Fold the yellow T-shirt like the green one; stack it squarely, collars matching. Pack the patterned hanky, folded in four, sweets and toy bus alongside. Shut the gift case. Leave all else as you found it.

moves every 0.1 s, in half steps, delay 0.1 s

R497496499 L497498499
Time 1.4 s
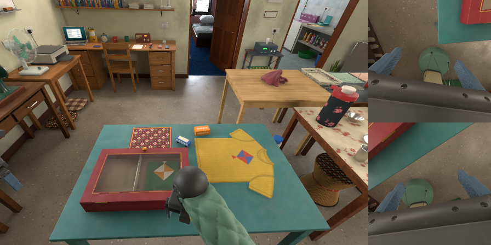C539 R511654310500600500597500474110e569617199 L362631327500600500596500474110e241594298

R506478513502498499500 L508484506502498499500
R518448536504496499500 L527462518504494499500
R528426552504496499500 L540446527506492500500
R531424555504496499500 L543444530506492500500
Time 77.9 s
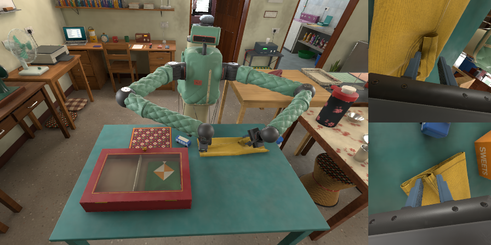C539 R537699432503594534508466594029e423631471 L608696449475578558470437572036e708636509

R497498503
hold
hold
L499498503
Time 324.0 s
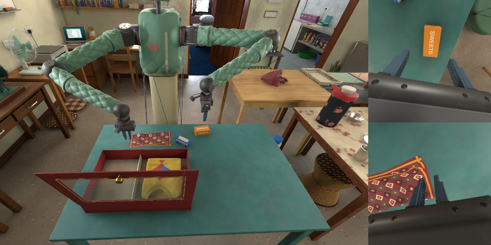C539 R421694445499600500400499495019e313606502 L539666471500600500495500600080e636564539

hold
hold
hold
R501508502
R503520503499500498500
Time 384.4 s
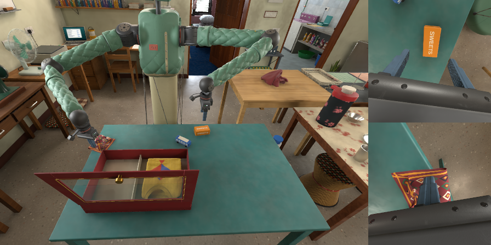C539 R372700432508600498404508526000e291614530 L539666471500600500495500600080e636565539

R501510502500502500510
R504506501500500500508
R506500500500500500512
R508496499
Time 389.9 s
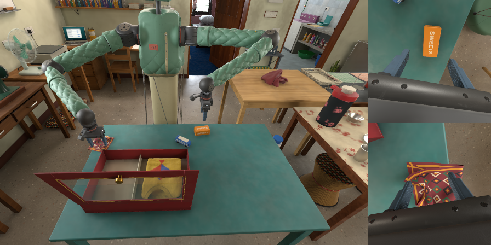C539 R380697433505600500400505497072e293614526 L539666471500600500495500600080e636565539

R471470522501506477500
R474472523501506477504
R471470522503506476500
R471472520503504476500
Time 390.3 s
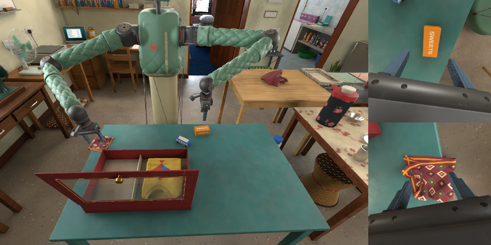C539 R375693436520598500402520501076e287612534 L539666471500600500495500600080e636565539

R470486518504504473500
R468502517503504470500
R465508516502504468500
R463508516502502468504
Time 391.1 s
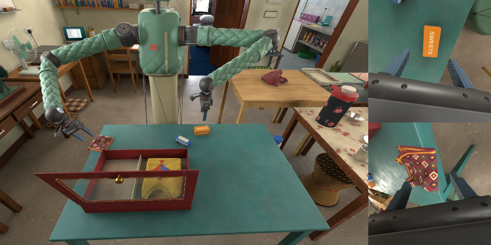C539 R360693442560580503420559508080e278610552 L539666471500600500495500600080e636565539

hold
hold
hold
hold
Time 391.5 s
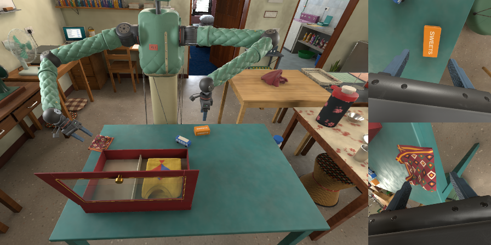C539 R360692442561579503421560507080e278610552 L539666471500600500495500600080e636565539

hold
hold
R503496503
hold
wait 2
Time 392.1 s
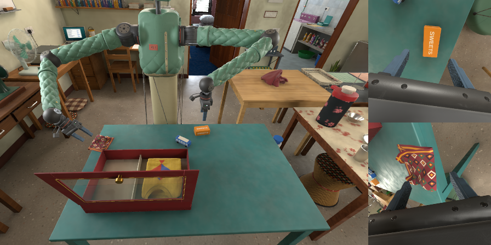C539 R360692443561580503420560507080e278610552 L539666471500600500495500600080e636565539

R505508503496506495500
R509518503494510489497
R512524504492512488500
R512522504491512486500
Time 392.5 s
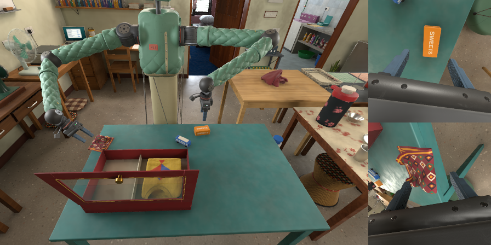C539 R362696443565576497425565510077e277611554 L539666471500600500495500600080e636565539

R512522504491514486500
R512520504492512488500
R517512501496508493500
R525506500
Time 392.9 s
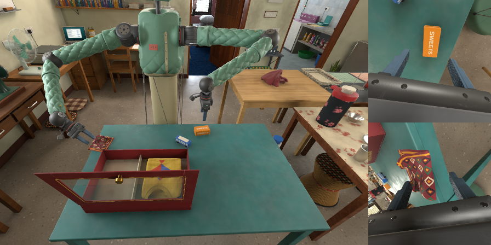C539 R364700443570570489431571512077e277613557 L539666471500600500495500600080e636565539

R530500496
R530500496
R530498496
R529498499498500501488
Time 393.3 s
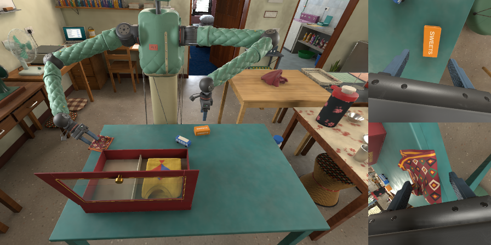C539 R370701442571570488431572513077e278616554 L539666471500600500495500600080e636565539

R515498501
R501496502500500500481
R492494501
R492494502500500500489
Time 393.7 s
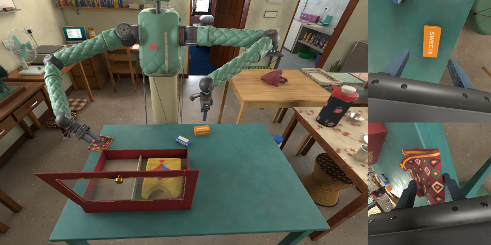C539 R371701442571570488431572512055e278616554 L539666471500600500495500600080e636565539

R493496504
R495496504500500500491
R494496502
R494494502500500500490
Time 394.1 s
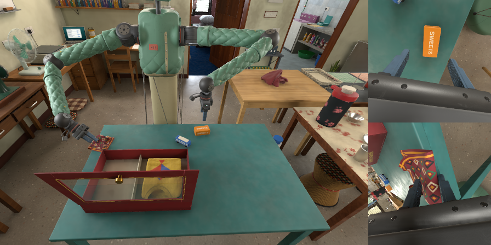C539 R370701442571570488431572512035e278616555 L539666471500600500495500600080e636565539

R495494504
R497496503500500500490
R497496503
R497494503
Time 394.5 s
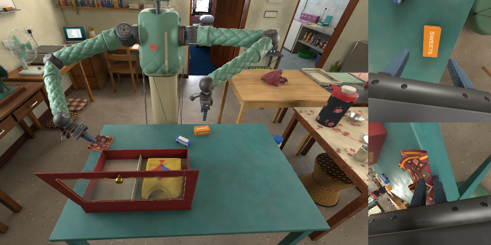C539 R368701442571570488432572512015e278615555 L539666471500600500495500600080e636565539

hold
hold
R501498502500500500495
hold
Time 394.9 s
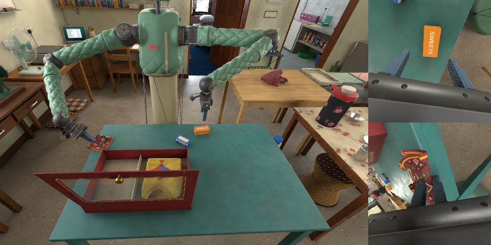C539 R368701443571570488432572512010e278615556 L539666471500600500495500600080e636565539

hold
hold
R501498504498500501497
hold
R501498502500500500504
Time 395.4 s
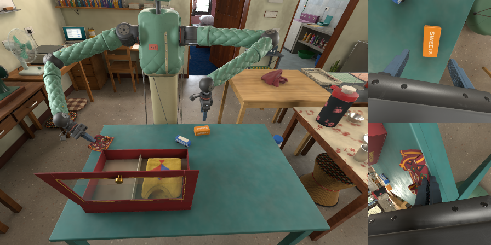C539 R368701443571570488431572512004e277615556 L539666471500600500495500600080e636565539

hold
hold
hold
R503496501500500500495
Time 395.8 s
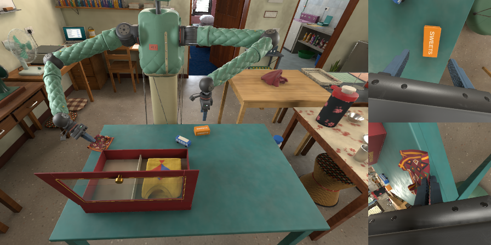C539 R368701443571569488432572512005e278615556 L539666471500600500495500600080e636565539

hold
R501498502
hold
R501498504
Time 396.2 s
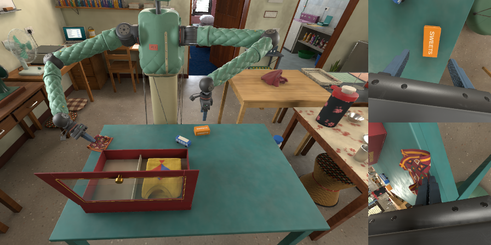C539 R368701443571569488432572512002e278615556 L539666471500600500495500600080e636565539

R501496504
R501494502
hold
R503494501
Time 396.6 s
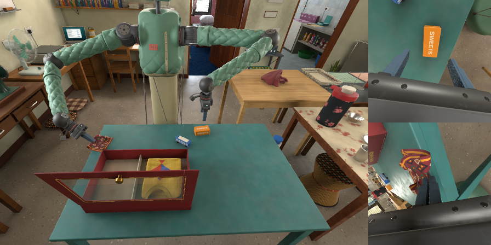C539 R368701443571569488432572512002e277615556 L539666471500600500495500600080e636565539

hold
hold
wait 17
R495482504499500503500
R489468506
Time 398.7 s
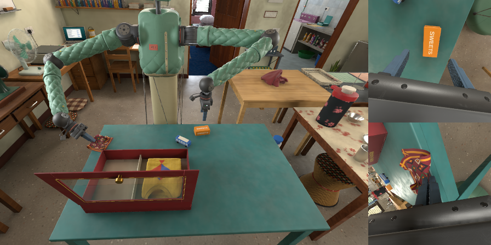C539 R368701443571569488432572512002e277615556 L539666471500600500495500600080e636565539

R485458505499498504500
R485456505
R492444502502504506500
R501434502502510508500e493468498
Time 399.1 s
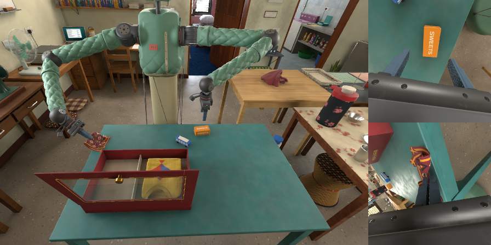C539 R365694443569571488430570511002e276611558 L539666471500600500495500600080e636565539

R504424499501512508500
R506422500502512506500
R506424500502512506500
R508426498502512508500
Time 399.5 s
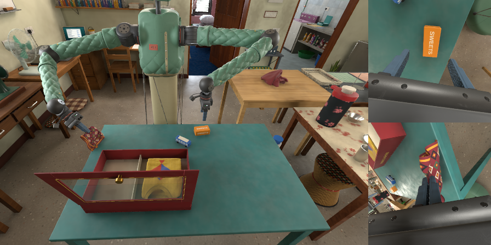C539 R365680443565575484428567518002e273603560 L539666471500600500495500600080e636565539

R515432489502518506500
R526434477502528506500
R534436470501532504500
R536436469501532504500
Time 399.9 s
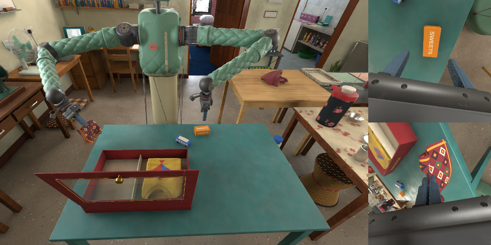C539 R368666440559578476428563529002e272599561 L539666471500600500495500600080e636565539

R532438470501532504500
R534440468501532504500
R542460461501530502500
R550478454501530502500e530520431
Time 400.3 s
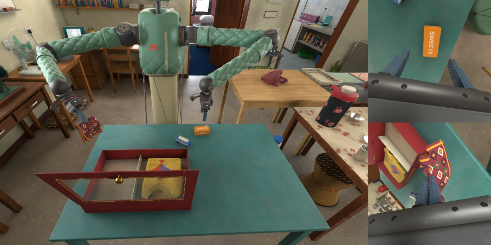C539 R375653433550579465435561546002e274598556 L539666471500600500495500600080e636565539

R555492450500528500500e536524425
R555492448500528500500
R555492448500528500500
R553492449500528500500
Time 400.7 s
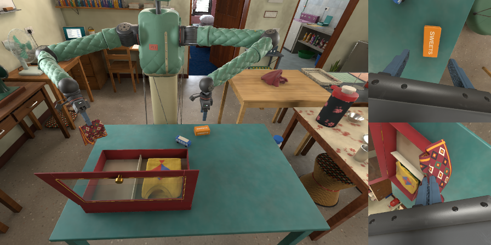C539 R387651422540580455447560560002e282603540 L539666471500600500495500600080e636565539

R553492449498528501500
R552492452498528501500
R553490451500528500500
R553492449500528500500
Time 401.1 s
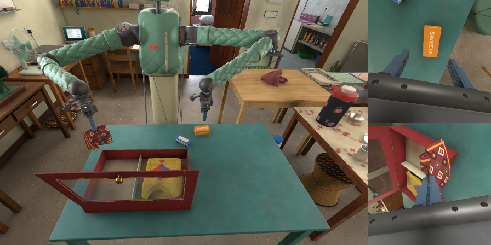C539 R398650411530580448460560569002e291608526 L539666471500600500495500600080e636564539

R548498448500526500500
R543504450500522500500
R540506449500520500500e561518436
R536506450498520501500
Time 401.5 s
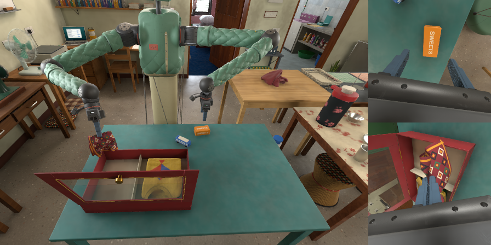C539 R408650400521580444472560575002e303612513 L539666471500600500495500600080e636564539

R538504448498522501500
R538506450500522500500
R540508449500520500500
R537508452498520501500
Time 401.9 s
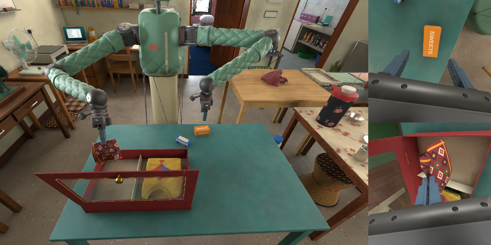C539 R416652388512580441484560578002e315615503 L539666471500600500495500600080e636564539

R536506450498520501500
R533504453500520500500
R522502472
hold
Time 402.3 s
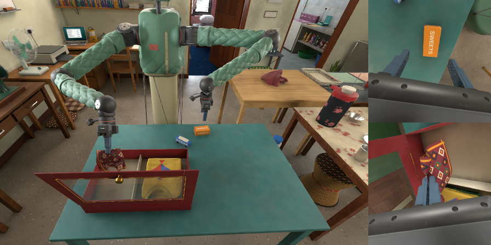C539 R424654378503580440495560580002e327617495 L539666471500600500495500600080e636564539

hold
hold
hold
R498498501500502500500
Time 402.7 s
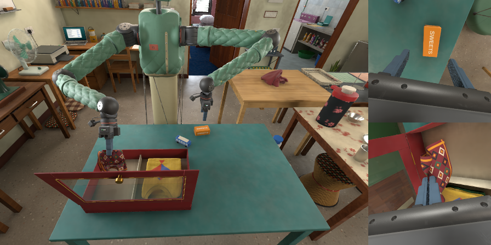C539 R424654378503580440495560580002e327617495 L539666471500600500495500600080e636564539

R500498500
hold
hold
R497496503
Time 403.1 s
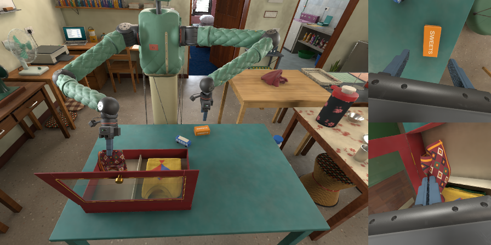C539 R425654378503580440496560580002e327617494 L539666471500600500495500600080e636564539

hold
hold
hold
R498508482
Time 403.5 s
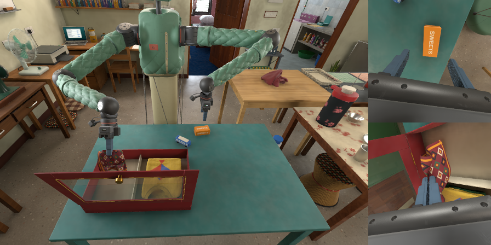C539 R424654378503580440496560580002e327617494 L539666471500600500495500600080e636564539

R498520463
R500528454
R502526453
R500524454497502499500
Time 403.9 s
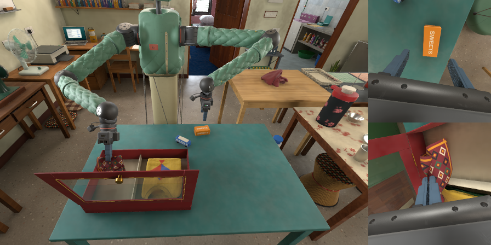C539 R425659370503580440495560580002e333619491 L539666471500600500495500600080e636564539

R500524454
R500526460
R499528465
R500530468
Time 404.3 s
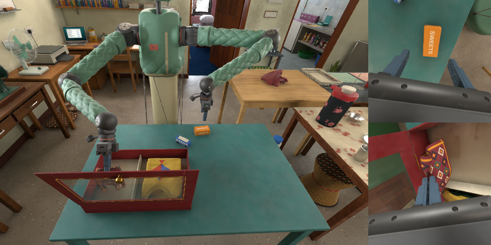C539 R425664361503580440496560580002e338620489 L539666471500600500495500600080e636564539

R500532466
R500530466
R499530471
R498526486
